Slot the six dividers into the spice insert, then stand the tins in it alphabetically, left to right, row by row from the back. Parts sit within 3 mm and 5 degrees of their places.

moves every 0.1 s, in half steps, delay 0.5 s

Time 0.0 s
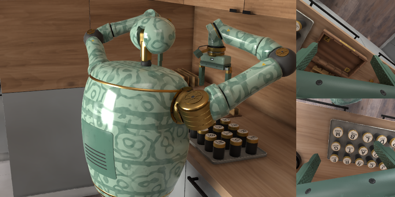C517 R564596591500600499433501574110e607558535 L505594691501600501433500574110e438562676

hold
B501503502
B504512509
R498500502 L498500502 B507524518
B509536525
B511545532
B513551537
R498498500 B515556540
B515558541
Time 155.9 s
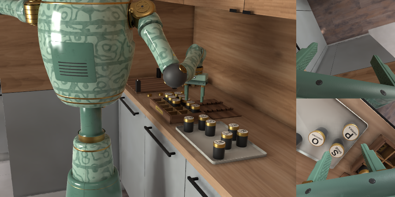C517 R555630653500600501408500540062e527583589 L368578769500600501402500521110e319527715

R524524396498496498500e449518510
R522526395e459520513
R520530397500498500500e477508506
R522532399e492502503
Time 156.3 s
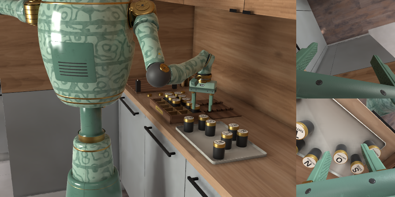C517 R561633630500600500407500537062e511580580 L368579769500600501402500521110e319527715

R522532403498498500500e500502502
R518526423
R512518445
R506510472
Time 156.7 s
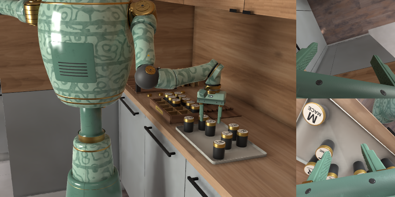C517 R566639607500600500406500535062e500582580 L368579769500600501402500521110e319527715

hold
hold
hold
hold
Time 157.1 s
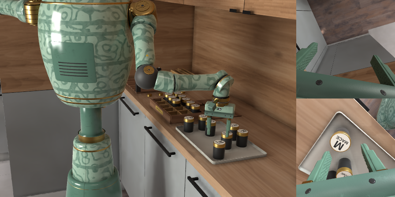C517 R571645588499600500406499534062e500582580 L368578769500600501402500521110e319527715

R502512500
R502526500
R502532500
R502534500
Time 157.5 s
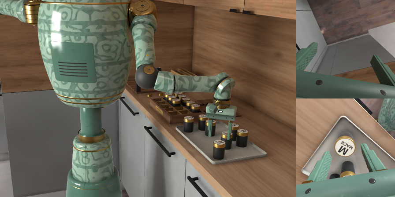C517 R571646586500600500406500534062e500582580 L368578769500600501402500521110e319527715

R500532500
R498524500
R498514500e497510510
R500504500
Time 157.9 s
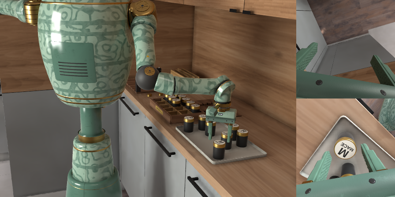C517 R572649586500600500406500534062e501583581 L368578769500600501402500521110e319527715

hold
R500498500500500500480
hold
hold
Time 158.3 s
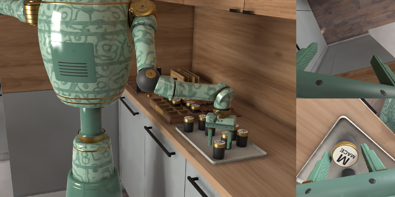C517 R572656586500600500406500534062e502586584 L368578769500600501402500521110e319527715

hold
R500500498500500500493
hold
hold
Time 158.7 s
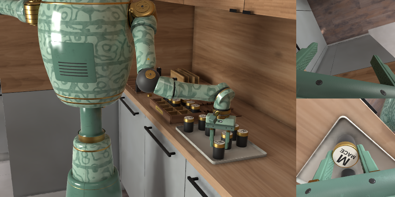C517 R572656586500600500406500534047e502587584 L368578769500600501402500521110e319527715

R500500500500500500504
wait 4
R500478500
R500456500
R500436500
R500422504
R496424520e495478482
R491436539e494500500
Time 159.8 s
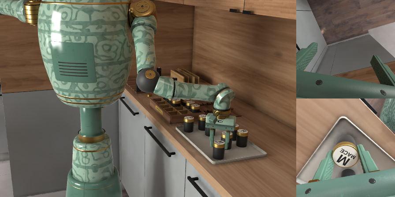C517 R572655586500600500406500534047e501587584 L368578769500600501402500521110e319527715

R487460567502502500500e496508506
R483482591502504500500e502508506
R480494601e507510509
R478500603500502502500e515512511
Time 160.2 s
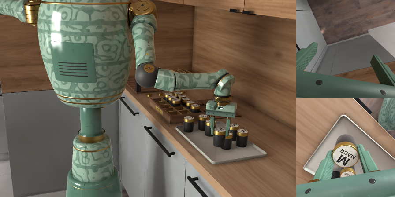C517 R572640586500600499406501534047e501581579 L368578769500600501402500521110e319527715

R478502603500504500500e521514514
R480502605502504500500e527516518
R478502603e534518521
R478502603502502500500e540520525
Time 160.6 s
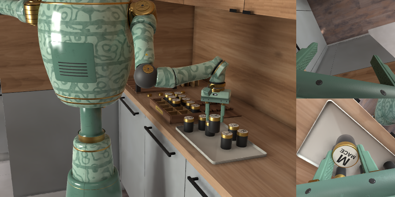C517 R568633602501600500407501536047e499581579 L368578769500600501402500521110e319527715

R480500603502504500500
R480500603502504500500
R480502601
R478502601500504500500
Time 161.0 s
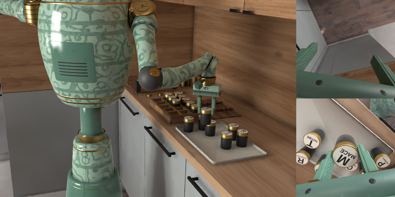C517 R562633625500600499407501538047e503584582 L368578769500600501402500521110e319527715

R478500603
R480500603502502502500e559518565
R480500603502504502500e550522572
R478500603502504500500e548520580
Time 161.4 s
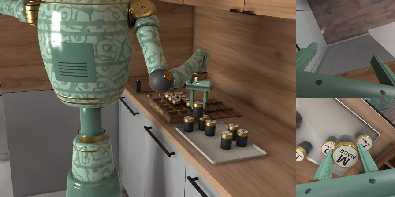C517 R557634647501600500408501540047e514588589 L368578769500600501402500521110e319527715

R480500601e542516584
R480500601502502500500e533516589
R480500601502504500500e523516594
R478500599e511514593
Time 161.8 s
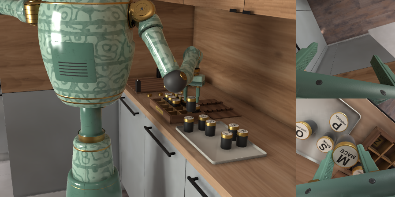C517 R552634670500600499409500542047e528592601 L368578769500600501402500521110e319527715

R484500579
R488500555
R492498527
hold
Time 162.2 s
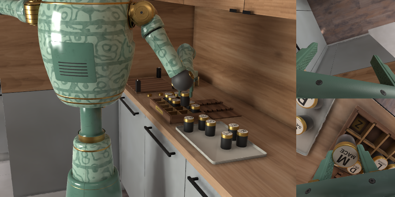C517 R546635692501600499410501544047e537595620 L368579769500600501402500521110e319527715

hold
hold
R502520500
R502540500
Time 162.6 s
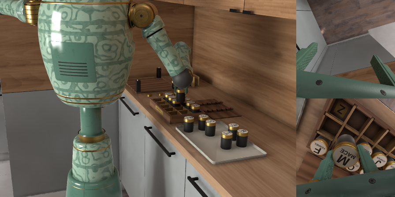C517 R543635708501600499411501545047e539597637 L368579770500600501402500521110e319527715

R500554498e466520495
R500562498
R500558498
R500550498
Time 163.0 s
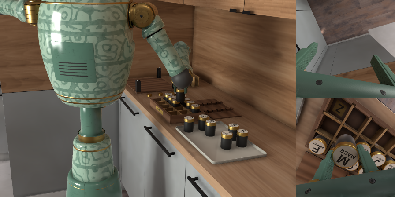C517 R543635708500600500411500545047e538597638 L368578769500600501402500521110e319527715

R500536498
R500520500
R500508500
hold
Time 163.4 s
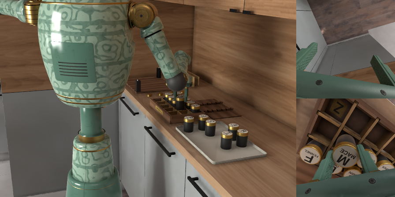C517 R543648708500600499411500545047e532601637 L368578769500600501402500521110e319527715

hold
hold
R500500500
hold
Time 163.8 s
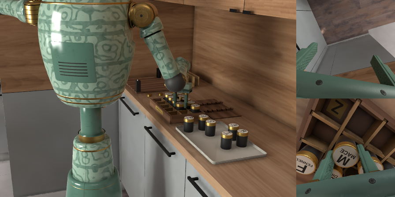C517 R543655708500600500411500545047e531602636 L368578769500600501402500521110e319527715

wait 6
R500500500500500500515
hold
hold
hold
R500494498
R500476498
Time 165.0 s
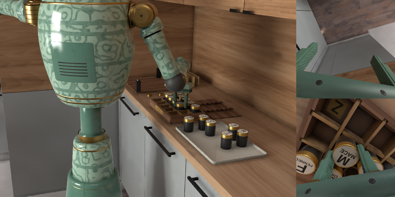C517 R543655708500600500411500545047e531602637 L368578769500600501402500521110e319527715

R502456496
R511438483500502500500
R521430466500504500500
R539442441500506502500
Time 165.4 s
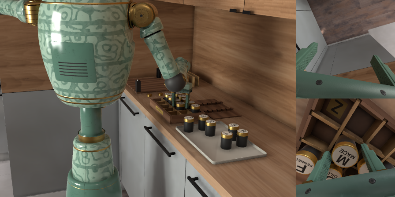C517 R543655708500600500411500545062e531602637 L368578769500600501402500521110e319527715

R552458422500510502500e527472434
R557470414500512500500e514474429
R559480410498512500500e504476428
R559488408498510500500e495480433
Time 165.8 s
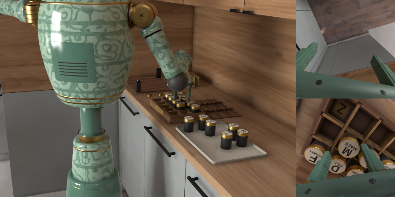C517 R545644705500600500411500546062e533600635 L368579770500600500402500521110e319527715

R559496408498512500500e485484441
R561504409498512500500e478488450
R561508409498512500500e475494458
R559514408500512500500e475498466
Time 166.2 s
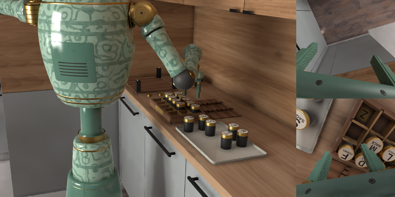C517 R556635689500600501415500552062e539595622 L368578769500600501402500521110e319527715

R559520408498512500500e476498474
R559524408498512500500e479500482
R559528410498512498500
R559532412498512498500
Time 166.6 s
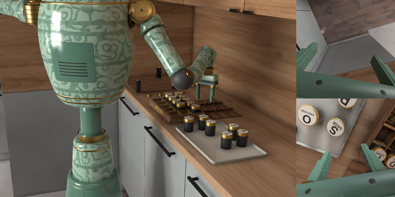C517 R570634669500600500420500559062e536591608 L368578769500600501402500521110e319527715

R555532416500510498500
R543526433
R530520454
R514510475
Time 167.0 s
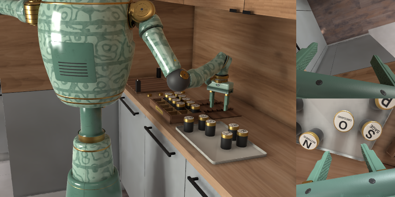C517 R584639650499600500425499566062e531591602 L368578769500600501402500521110e319527715

R503502492498502500500
R500500498
hold
R500504498
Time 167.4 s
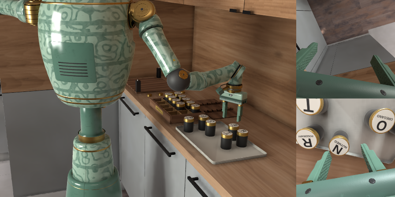C517 R595645634500600501429499570062e531590601 L368578769500600501402500521110e319527715

R502514500
R502526500
R502532500
R500532500
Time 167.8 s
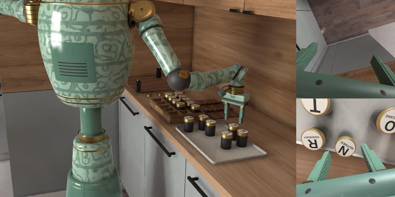C517 R596646632500600500430500571062e532590601 L368578769500600501402500521110e319527715

R500530500
R500524498e493510511
R500512498
hold
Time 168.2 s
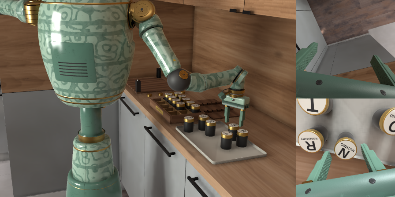C517 R596650632500600500430500571062e532590602 L368578769500600501402500521110e319527715

R498500500
R498500500500500500480
hold
hold
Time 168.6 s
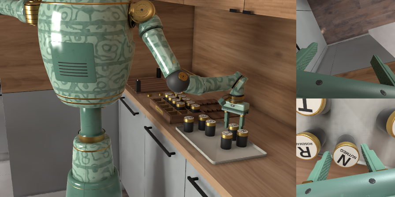C517 R597656632500600500430500571062e531592604 L368578769500600501402500521110e319527715

hold
hold
R500500500500500500493
hold
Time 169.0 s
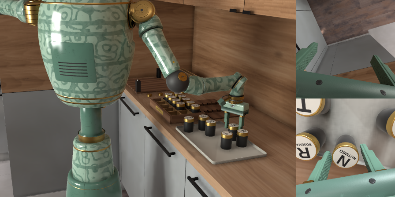C517 R596656632500600500430500571047e531593605 L368578769500600501402500521110e319527715

hold
R500478500500500500504
R500456500
R500436500
R498422502500498500500
R489424515500496500500
R478436530500494502500
R460460553500492502500
